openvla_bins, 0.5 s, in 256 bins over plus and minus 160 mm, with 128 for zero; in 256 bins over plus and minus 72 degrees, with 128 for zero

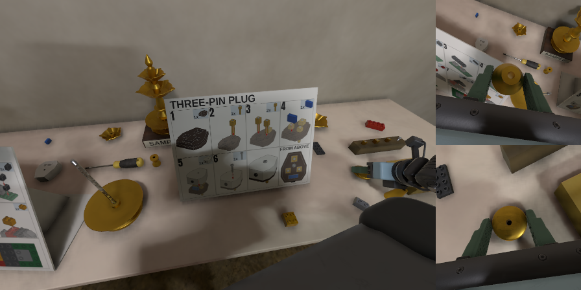R 499 86 559, 5 11 99, 100 8 -6, 54. L -411 -16 218, -18 4 98, 96 -19 18, 47. Base. Head -20 46. Camera 484, 0 -70 -72

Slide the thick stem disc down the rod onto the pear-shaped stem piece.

126 104 104 128 127 127 103 161 126 138 128 130 129 86 128 128 128 128 128
